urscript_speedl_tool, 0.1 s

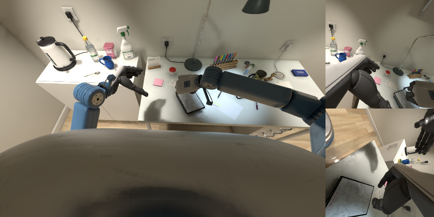R 156 653 502, 24 84 49, -97 22 9, 24, tips 22 34 176, 22 97 178, 9 62 105, -14 57 93, -30 55 84. L -113 505 452, 75 62 24, 27 5 -96, 136, tips 21 15 175, 30 -148 177, 6 -149 178, -18 -150 173, -40 -147 146. Camera 818, 0 87 49, 100 0 0

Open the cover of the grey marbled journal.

speedl(in_tool([0.038, 0.046, 0.068, 0.06, 0.18, -0.08]), a=5) # right
rq_move(209) # right
set_thumb([0.000, 0.000, 0.000]) # right
set_index([-0.005, 0.012, -0.001]) # right
set_middle([0.000, 0.000, 0.000]) # right
set_ring([0.000, 0.000, 0.000]) # right
set_little([0.000, 0.000, 0.000]) # right
speedl(in_tool([-0.002, 0.000, -0.003, 0.00, 0.00, 0.00]), a=5) # left
rq_move(0) # left
set_thumb([0.000, 0.000, 0.000]) # left
set_index([0.000, 0.000, 0.000]) # left
set_middle([0.000, 0.000, 0.000]) # left
set_ring([0.000, 0.000, 0.000]) # left
set_little([0.000, 0.000, 0.000]) # left
